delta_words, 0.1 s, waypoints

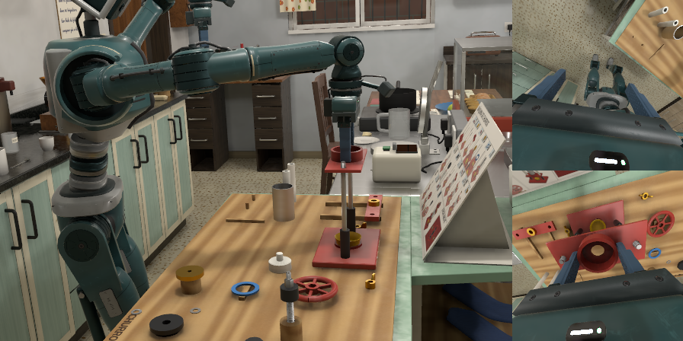R 173 327 1274, 0 100 0, -23 0 -97, 66. L -156 148 1820, 0 100 0, 13 0 -99, 110. Base. Camera 1442, -2 27 96, 100 6 0

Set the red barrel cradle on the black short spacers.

R down 30 tipaway 0 close 11 L right 0 B500500500
